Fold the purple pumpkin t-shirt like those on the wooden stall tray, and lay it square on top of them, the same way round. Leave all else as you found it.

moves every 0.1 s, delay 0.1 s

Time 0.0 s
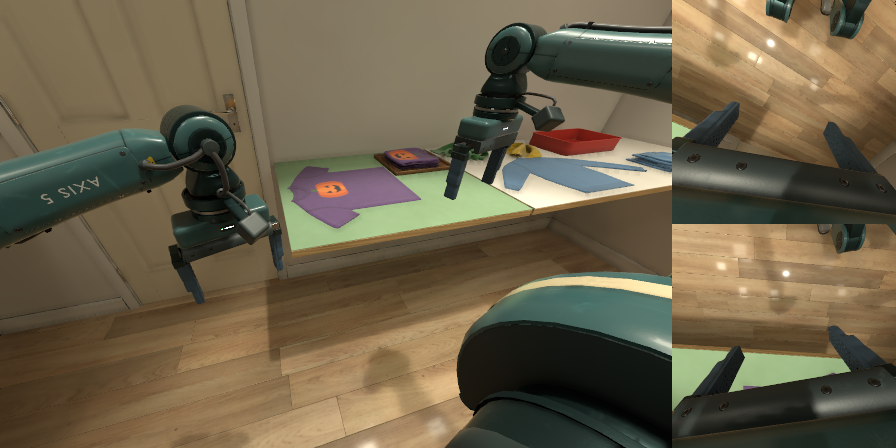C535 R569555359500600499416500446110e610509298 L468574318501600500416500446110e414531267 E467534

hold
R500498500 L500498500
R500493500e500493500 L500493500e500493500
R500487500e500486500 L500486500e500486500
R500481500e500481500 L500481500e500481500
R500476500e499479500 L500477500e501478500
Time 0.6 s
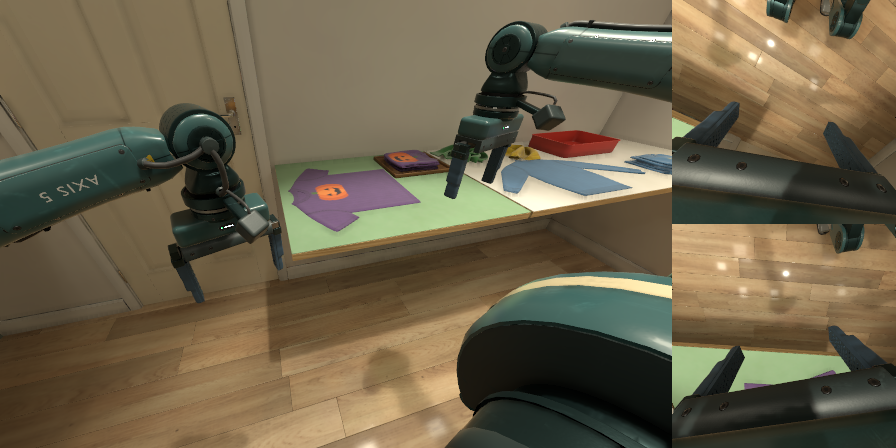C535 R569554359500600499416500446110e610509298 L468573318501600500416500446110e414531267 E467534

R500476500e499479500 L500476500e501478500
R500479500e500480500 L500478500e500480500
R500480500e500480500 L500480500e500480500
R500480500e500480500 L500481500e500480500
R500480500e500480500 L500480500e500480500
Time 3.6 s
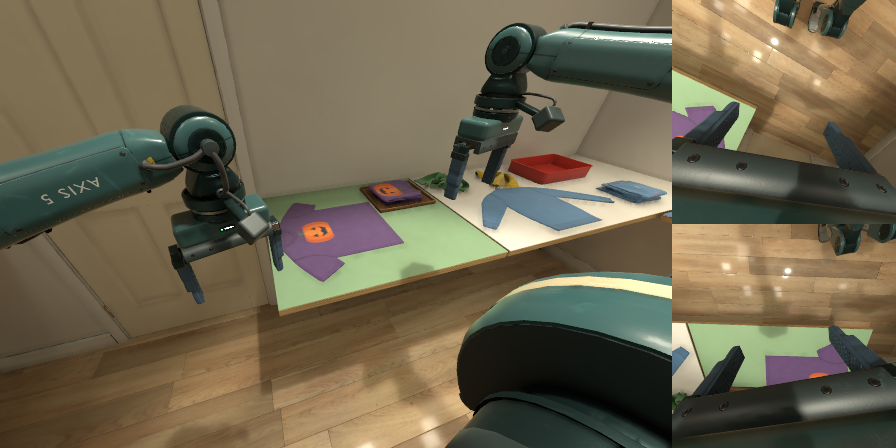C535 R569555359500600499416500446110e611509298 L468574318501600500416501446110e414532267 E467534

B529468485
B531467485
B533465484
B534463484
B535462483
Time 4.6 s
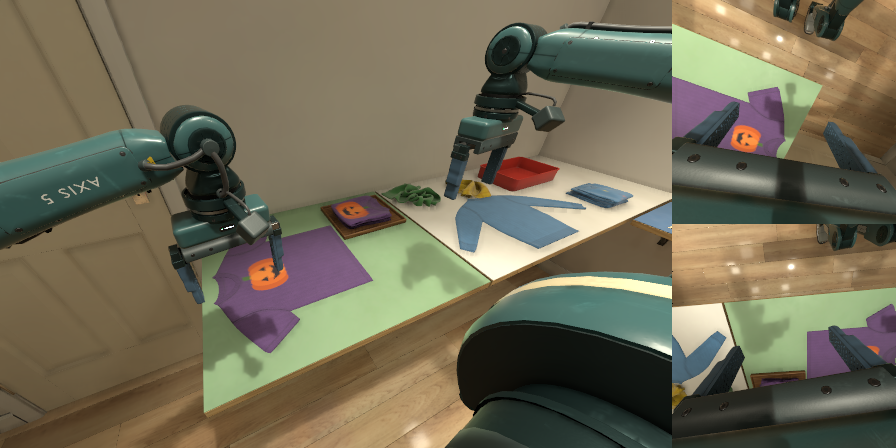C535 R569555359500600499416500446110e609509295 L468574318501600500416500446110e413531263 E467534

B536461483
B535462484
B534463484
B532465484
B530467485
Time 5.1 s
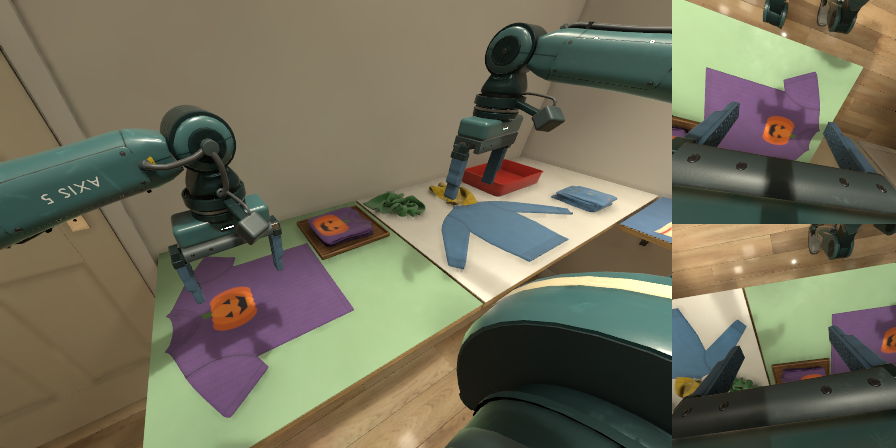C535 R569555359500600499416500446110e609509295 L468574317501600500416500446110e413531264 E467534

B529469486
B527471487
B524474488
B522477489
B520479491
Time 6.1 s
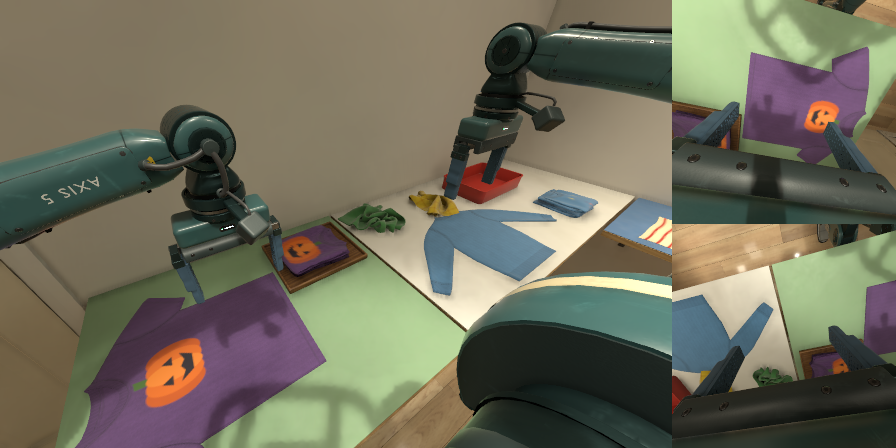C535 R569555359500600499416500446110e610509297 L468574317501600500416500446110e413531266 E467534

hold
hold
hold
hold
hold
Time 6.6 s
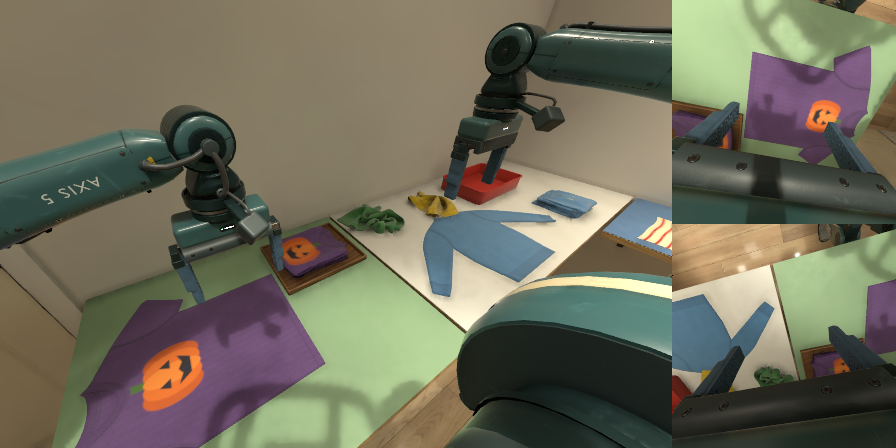C535 R569555359500600499416500446110e610509297 L468574317501600500416500446110e414531267 E467534

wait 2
E506504
E526520
E557542
E583562
E593570
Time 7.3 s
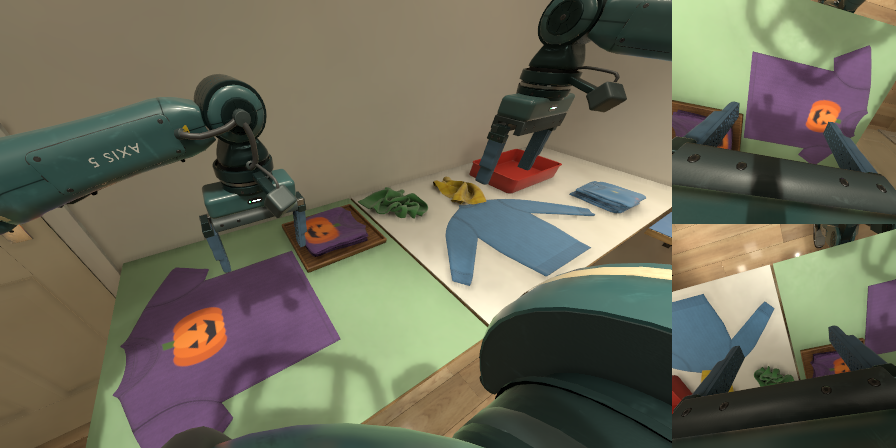C543 R593552346500600499407500462110e622506277 L485571324501600500407500462110e422529285 E478542

E581560
E552538
hold
hold
hold
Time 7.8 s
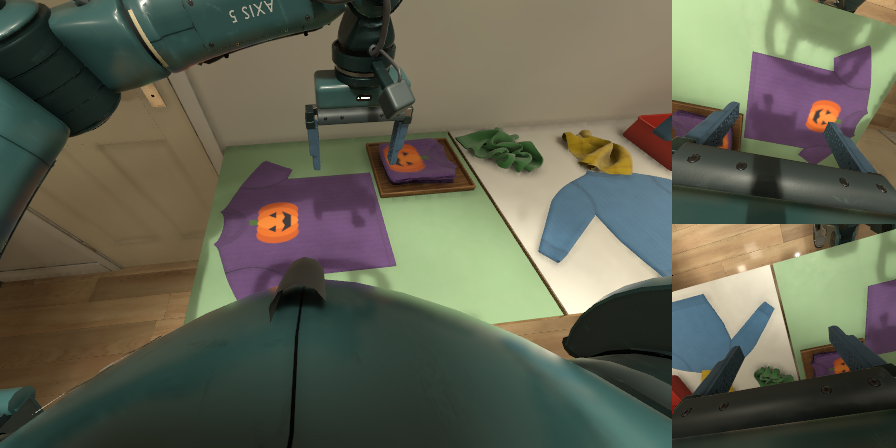C555 R622548319500600499401500490110e630502245 L513567328501600499401500490110e441524308 E494554

hold
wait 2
L495503500500497500500
L489507500500493500494
L483511499500490500500
L479514499500488500489
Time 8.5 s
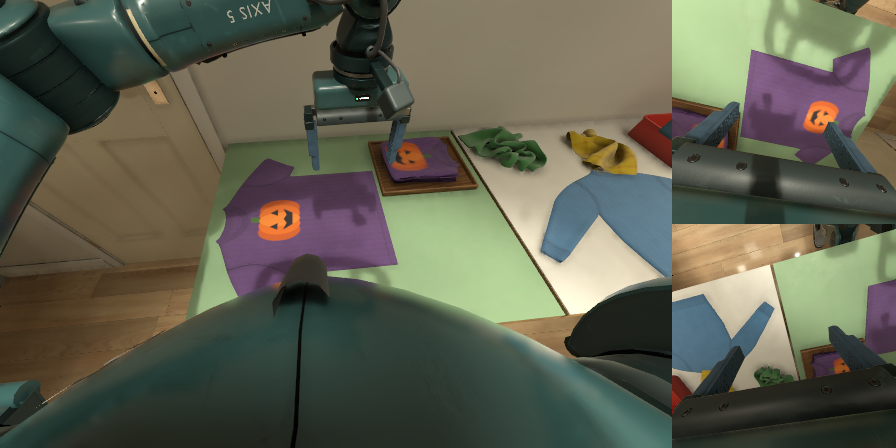C555 R622548319500600499400500490110e630502245 L510568328501600500401500483106e437526308 E494554

L476517499500486500500
L474518499500484500495
L473518499500483500500
L472519499500483500496
L472519499500483500500
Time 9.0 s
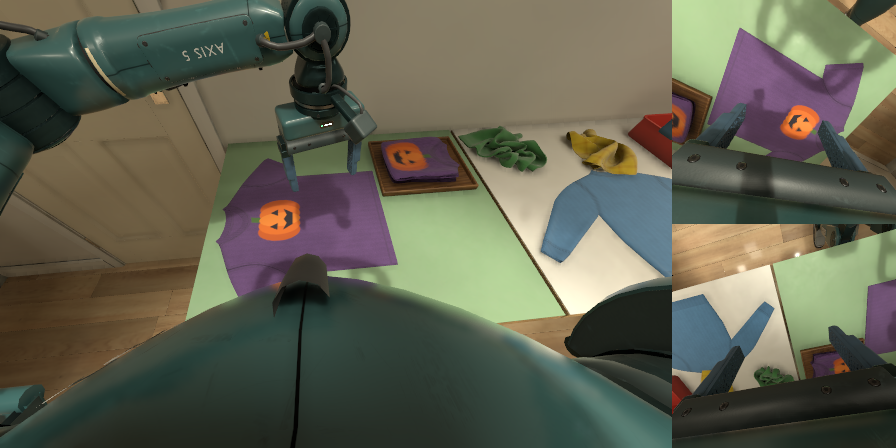C555 R622548319500600499400500490110e630502245 L496578327501600500410501456090e423531305 E494554

L472518499500484500495
L473518499500484500500
L472519499499483500495
L473518499499483500500
L473518499500484501495
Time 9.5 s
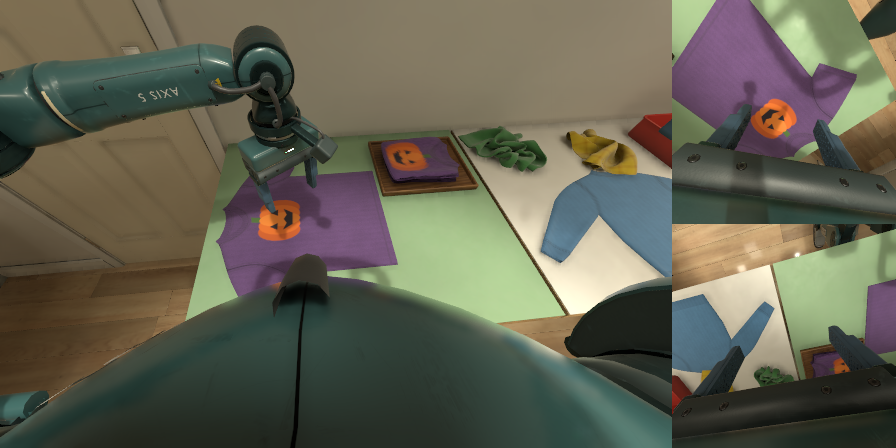C555 R622548319500600499400500490110e630502245 L481588327501600500428500430080e409537299 E494554

L472519499500484501500
L472518499500483500495
L472518499500483500500
L472518499500484500495
L473519499500484500500
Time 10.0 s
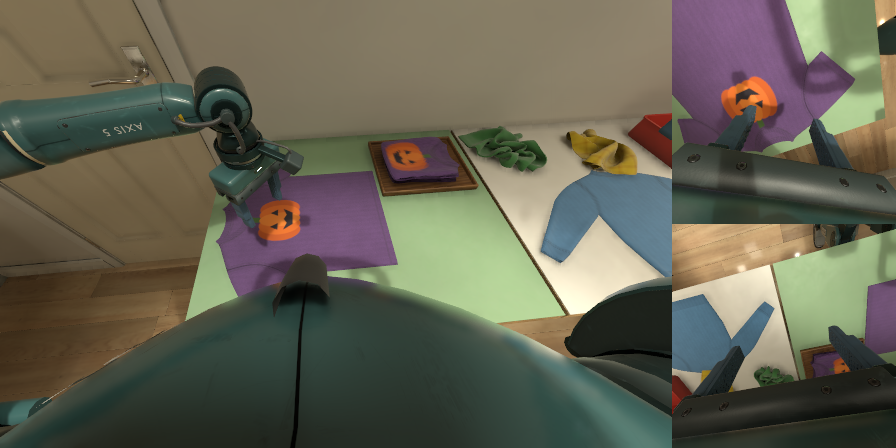C555 R622548319500600499400500490110e630502245 L468597326500600500451500413070e400540293 E494554

L473519499500483501496
L473518499500483500500
L472518499500484500495
L472519498500484500500
L473518499500483501496
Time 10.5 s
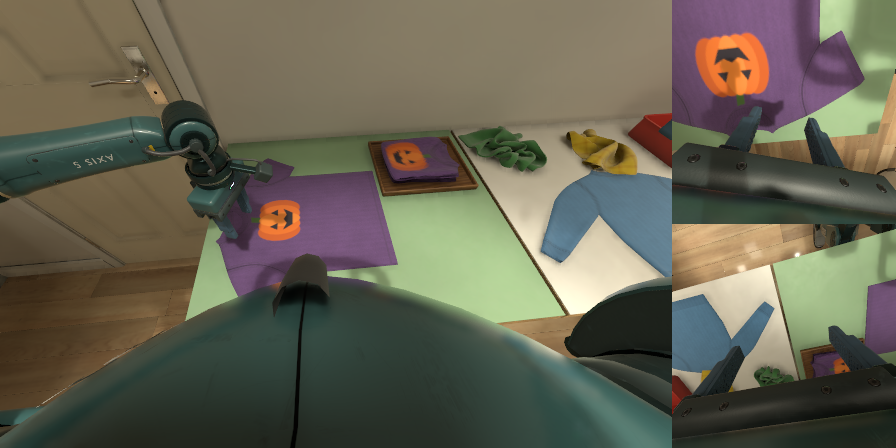C555 R622548319500600499400500490110e630502245 L451608326500600500483500401056e389546282 E494554

L475516499500485501500
L478514500501487500500
L483512499500489500500
L487509499500492500500
hold
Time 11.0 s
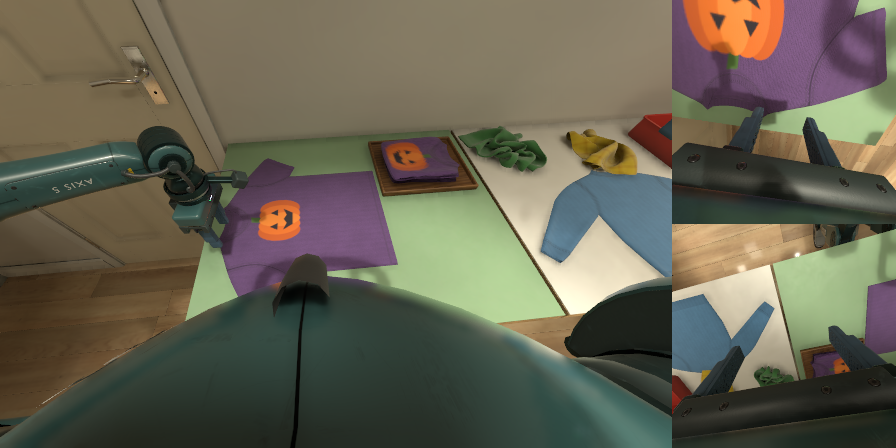C555 R622548319500600499400500490110e630502245 L440616325500600500508500400052e384548276 E494554

L498501500500499500503
hold
hold
hold
L500500500500500500503
L500500500500500500497
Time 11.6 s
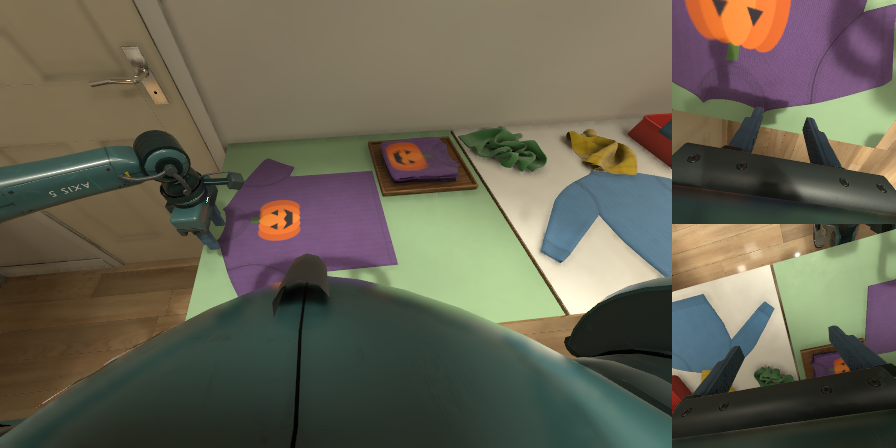C555 R622548319500600499400500490110e630502245 L439617325500600500511500401055e384548275 E494554

hold
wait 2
R500501500
R501504500
R503511500500499502500
R504518500499497503500
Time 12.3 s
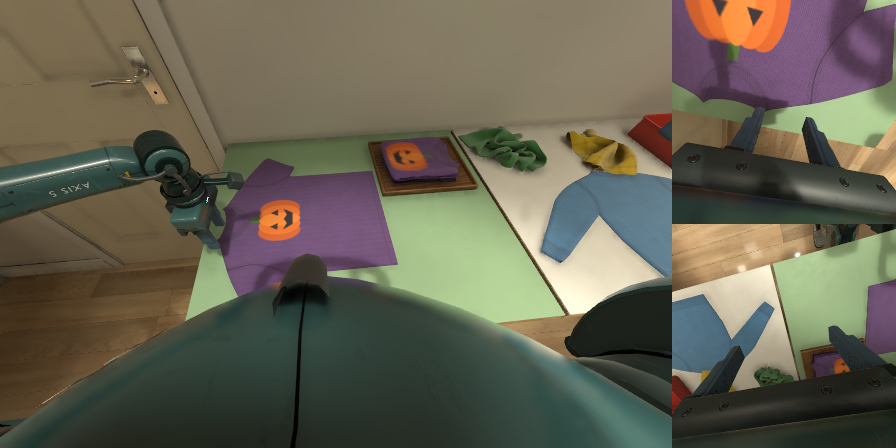C555 R622549319500600499400500490110e631502245 L439617325500600500511500401051e384548275 E494554

R503526500499496504500e509522502
R501534501499495505500e511530504 Le501496501
R498541502498493506500e511534508
R492547505498491506500e510538510
R484552507498488506500e508542515
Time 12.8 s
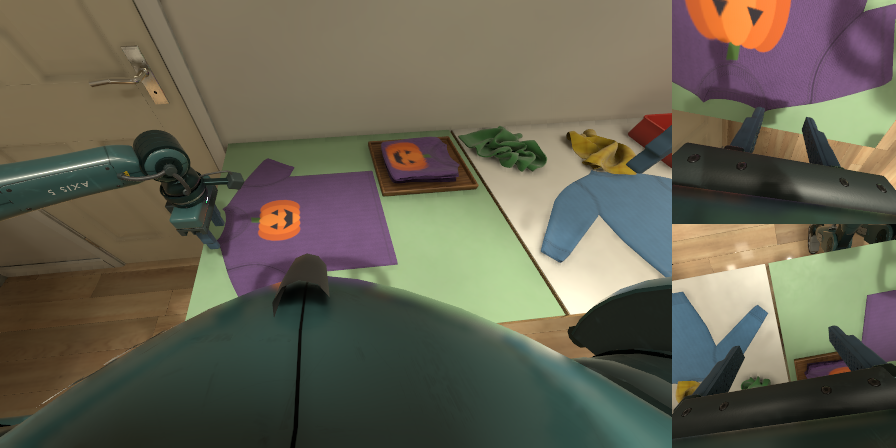C555 R622567319491599496403490480110e636520247 L438617325500600500511500401051e384547276 E494554

R475554510498485506500e505543520
R466554513499482506500
R457552515500479506500e497545529
R448548516500476505500e492542534
R441542517502474503500e486536540
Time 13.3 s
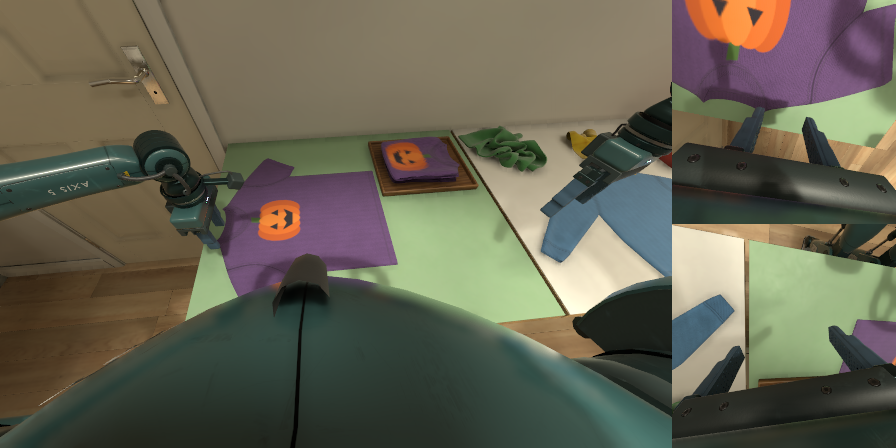C555 R604597325481598488416478450110e636544262 L439617325500600500511500401051e384548276 E494554

R435537517503472502500e482534541
R433531514504471501500e478526542
R434524512506470500500e474519543
R437517511507471499500e472514541
R441512508507472498500e471510538
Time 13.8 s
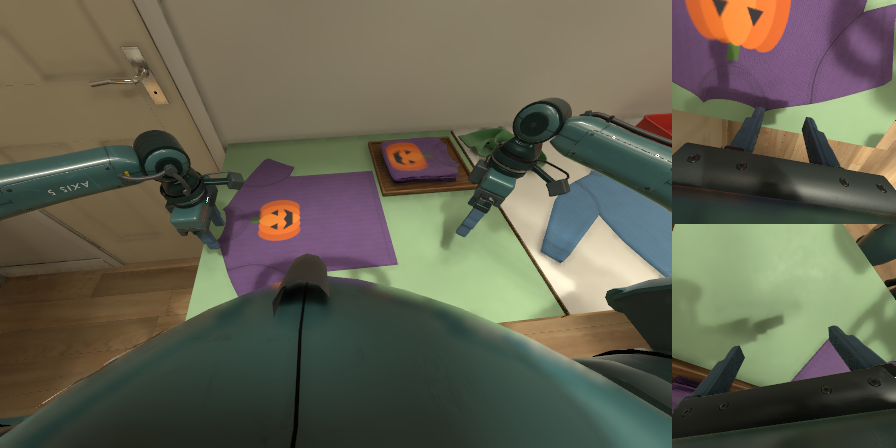C555 R569613333487598486455482412110e623557285 L438617325500600500511500401051e384547276 E494554

R447508506507474497500e471505535
R453505504507476496500e473501530
R461503502507479496500e476498525
R469502501506483497500e480496520
R476502501505486498500e484497515
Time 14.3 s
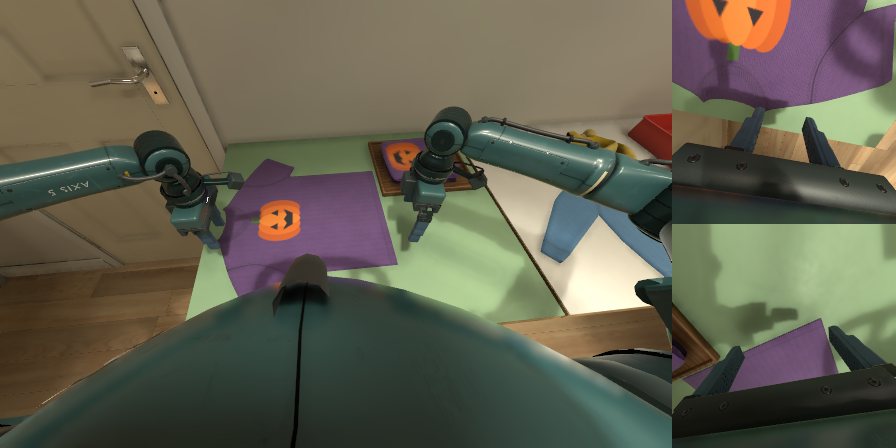C555 R544616336498600495498495400110e609557301 L439617325500600500511500401051e384547276 E494554

R483500501504490498500e489497510
R491500500502495499500
R497500500
hold
hold
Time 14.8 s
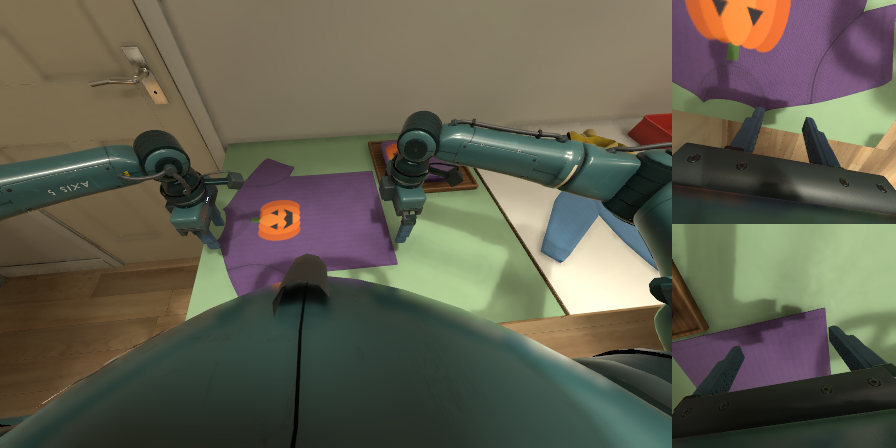C555 R537617336500600500511500401110e605557304 L438617325500600500511500401051e384547276 E494554

E500493
E500473
E500451
E500442
E500455
hold
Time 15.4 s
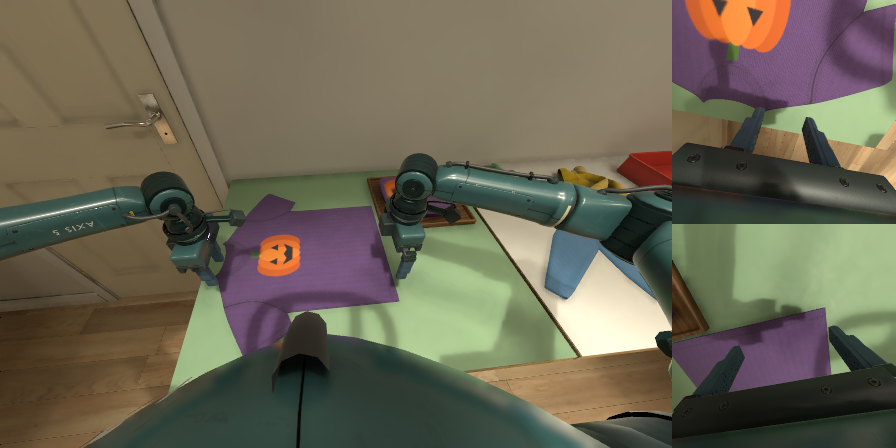C546 R537620334500600500510500401110e605560302 L439620323500600500511500401051e384550274 E494545

hold
hold
hold
hold
hold
R500504500500500500493 L500504500
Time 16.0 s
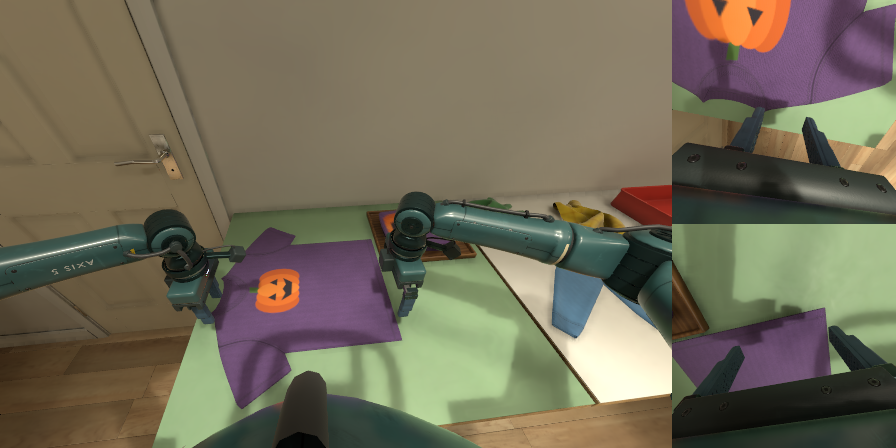C541 R537621333500600500510500401110e605561301 L439621322500600500511500401051e384552273 E494540

R499508499500500500481 L501508500
R499511499 L501511500
R499513499500500500485 L501513499
R499514499 L501514499
R499514499500499500486 L501514499
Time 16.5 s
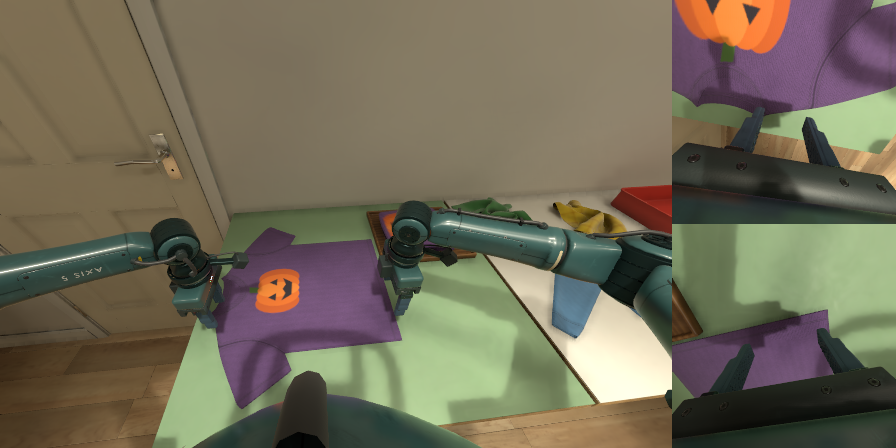C541 R537627333500600500510500401080e605564300 L439627322500600500511500401051e385554273 E494540

R500514499 L501514499
R500514500500500500486 L501513499501500500500
R499513500 L501513500
R499513499501500500491 L501513500
R500511499 L501512499
